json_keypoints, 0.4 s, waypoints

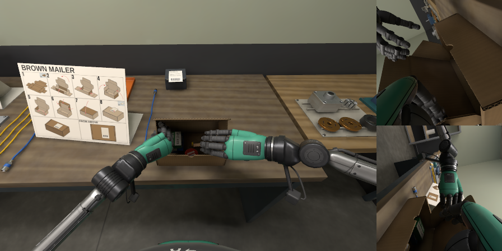R 371 -99 145, 62 31 -72, -16 95 27, 96, tips 15 -12 123, 21 104 125, 4 106 126, -12 105 121, -28 104 102. L 437 88 139, 97 8 -24, -10 99 -8, 0, tips 15 -26 124, 20 -36 120, 5 -39 121, -13 -47 122, -27 -49 109. Base. Head 0 46. Camera 94 0 551, 67 0 -74, 0 -100 0
{"right": {"points": [296.7, -136.7, 231.1, 380.5, -154.4, 129.0, 362.1, -44.4, 160.7], "thumb": [15.5, -11.7, 123.2], "index": [21.1, 104.1, 124.6], "middle": [4.1, 105.8, 125.7], "ring": [-12.4, 105.4, 121.3], "little": [-28.2, 104.0, 102.2]}, "left": {"points": [321.2, 78.1, 168.0, 436.4, 97.6, 138.7, 438.4, 77.8, 140.2], "thumb": [15.2, -25.5, 123.5], "index": [19.6, -36.4, 119.8], "middle": [4.9, -38.5, 120.5], "ring": [-12.7, -46.6, 122.0], "little": [-27.3, -48.7, 108.9]}, "base": [0.0, 0.0, 0.000], "head": [0.001, 0.798]}

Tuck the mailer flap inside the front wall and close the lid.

{"right": {"points": [301.5, -131.9, 285.7, 353.8, -141.3, 163.5, 338.2, -33.6, 203.6], "thumb": [15.5, -12.0, 123.2], "index": [21.0, 105.6, 123.9], "middle": [4.1, 105.9, 125.4], "ring": [-12.4, 106.9, 121.3], "little": [-28.3, 103.6, 102.8]}, "left": {"points": [322.2, 78.0, 167.2, 437.3, 97.1, 137.5, 439.3, 77.2, 139.0], "thumb": [20.2, -60.9, 108.9], "index": [16.7, -17.8, 106.0], "middle": [5.8, -32.8, 116.7], "ring": [-12.7, -46.5, 122.0], "little": [-27.4, -48.6, 108.9]}}
